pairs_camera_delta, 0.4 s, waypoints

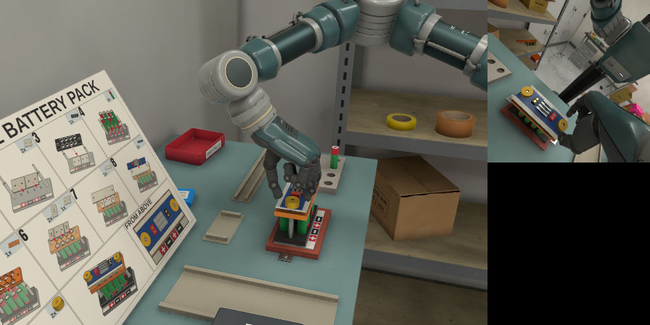R 81 49 823, 0 90 45, 99 6 -12, 19, tips 16 23 124, 15 71 126, 7 44 69, -10 40 59, -21 39 54. Base. Camera 517, 0 -90 -44

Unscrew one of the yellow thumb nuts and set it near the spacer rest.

position x=+0 y=+0 z=+0 rotation rx=-0.2 ry=+47.7 rz=+24.0 grip=+1 thumb thumb_x=+0 thumb_y=+0 thumb_z=+0 index index_x=+0 index_y=+0 index_z=+0 middle middle_x=+0 middle_y=+0 middle_z=+5 ring ring_x=+0 ring_y=+0 ring_z=+3 little little_x=+0 little_y=+0 little_z=+4 | base forward=+0 left=-1 turn_left=+0.0
